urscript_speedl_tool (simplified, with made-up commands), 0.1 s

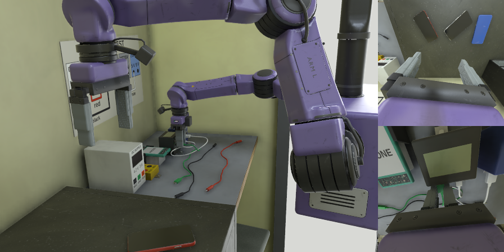R -54 459 1284, -1 100 0, 29 0 96, 17. L -155 171 567, 0 100 0, -46 0 -89, 94. Base. Camera 512, -1 29 96, 100 5 0

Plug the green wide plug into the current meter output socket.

right: speedl(in_tool([0.026, 0.006, 0.002, 0.00, 0.13, 0.01]), a=5)
right: rq_move(254)
left: speedl(in_tool([0.008, -0.003, -0.004, 0.00, 0.00, 0.00]), a=5)
left: rq_move(0)
set_base([0.000, 0.000, 0.00])
